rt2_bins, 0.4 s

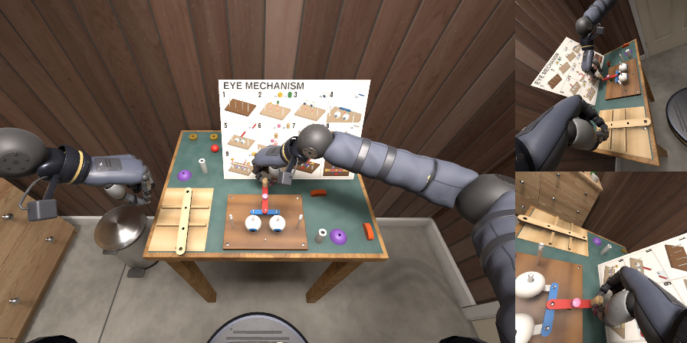R 513 -22 933, 0 0 -100, 50 87 0, 4, tips 16 33 124, 16 60 125, 6 45 63, -10 42 56, -22 42 51. L 388 251 1033, 0 0 -100, -50 87 0, 0, tips 15 -40 124, 18 -51 125, 7 -44 68, -10 -41 60, -22 -40 55. Base. Head 0 52. Camera 125 0 1472, 61 0 -79, 0 -100 0

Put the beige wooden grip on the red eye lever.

0 127 128 121 128 128 128 255 128 128 128 128 128 128 128 128 128 128 128 128 128 128 128 128 128 128 128 128 128 255 127 130 127 128 128 128 128 128 128 128 128 128 128 128 128 128 128 128 128 128
